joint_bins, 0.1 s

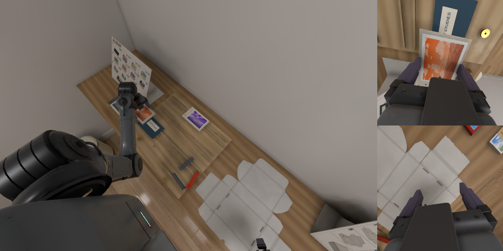R joints -42 3 13 136 -3 -78 31, 251 -356 131, 27 -20 -94, -56 -83 2, 94. L joints 3 0 56 102 -8 -104 -135, 285 563 111, 0 0 -100, -100 -4 0, 91. Torso joints 577. Base. Head 47 66. Camera 201 43 867, 28 30 -91, 73 -68 0

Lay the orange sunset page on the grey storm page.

128 128 128 128 128 128 128 255 132 137 139 118 126 128 119 222 128 128 128 128 128 128
